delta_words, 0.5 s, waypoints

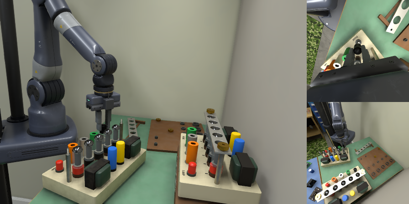R -159 336 772, 0 100 0, 76 0 65, 23. Base. Camera 1255, 2 29 96, 100 -7 0

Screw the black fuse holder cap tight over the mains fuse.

R right 2 down 22 away 1 close 6 B500500500
